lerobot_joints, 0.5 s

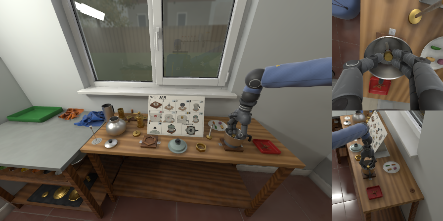R joints -25 119 19 117 -70 19 138, 597 -543 100, 0 0 -100, 99 -11 0, 23, tips 0 -23 176, 15 21 178, -15 23 178. Torso joints 525. Base. Camera 143 -24 577, 86 -15 -49, -17 -98 -1
{"j1.pos": -24.8, "j2.pos": 119.3, "j3.pos": 18.9, "j4.pos": 117.4, "j5.pos": -69.9, "j6.pos": 19.1, "j7.pos": 138.4, "grip.pos": 15, "thumb_x.pos": 0.0, "thumb_y.pos": -23.5, "thumb_z.pos": 176.2, "index_x.pos": 15.2, "index_y.pos": 21.5, "index_z.pos": 177.9, "middle_x.pos": -15.2, "middle_y.pos": 22.8, "middle_z.pos": 177.8, "t1.pos": 525.3, "forward.pos": 0.0, "left.pos": 0.0, "turn_left.pos": 0.0}

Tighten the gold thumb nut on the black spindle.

{"j1.pos": -22.7, "j2.pos": 122.9, "j3.pos": 13.7, "j4.pos": 117.5, "j5.pos": -65.1, "j6.pos": 20.8, "j7.pos": 85.3, "grip.pos": 17, "thumb_x.pos": 0.0, "thumb_y.pos": -25.0, "thumb_z.pos": 176.2, "index_x.pos": 15.2, "index_y.pos": 23.2, "index_z.pos": 177.9, "middle_x.pos": -15.2, "middle_y.pos": 23.3, "middle_z.pos": 177.8, "t1.pos": 525.1, "forward.pos": 0.0, "left.pos": 0.0, "turn_left.pos": 0.0}
